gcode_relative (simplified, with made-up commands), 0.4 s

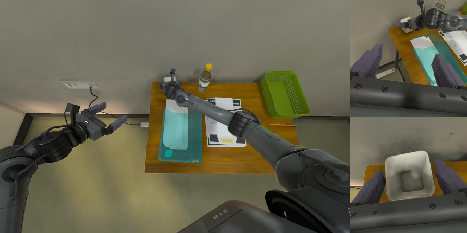R 695 -237 812, 69 -25 -68, -34 -94 0, 94. L 507 91 1070, 42 -73 -53, -87 -50 0, 94. Base. Camera 210 -26 1573, 32 -17 -93, -46 -89 0

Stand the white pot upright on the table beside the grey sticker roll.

T1 G91 G1 X10.4 Y-3.5 Z-18.5
